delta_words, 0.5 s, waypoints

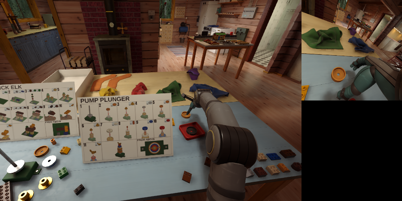R 240 489 624, -25 95 17, 60 1 80, 69, tips 13 -2 105, 20 80 105, 5 80 105. Base. Head -5 34. Camera 1357, 0 56 83, 100 0 0

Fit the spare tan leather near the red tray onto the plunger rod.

R right 1 down 38 away 48 tipaway 1 cw 4 open 1t500500500i500500500m500500500 B500500500 E501500
